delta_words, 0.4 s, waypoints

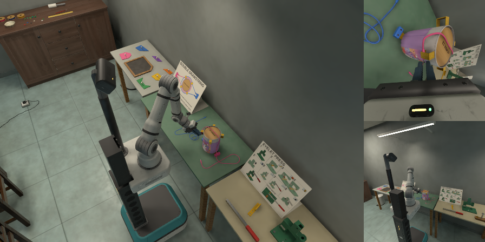R 101 1541 1206, 71 68 -19, 66 -73 -17, 8. Base. Camera 1718, -1 76 66, 100 2 0

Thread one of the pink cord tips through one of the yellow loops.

R right 10 down 9 near 2 tipaway 0 open 1 B500500500
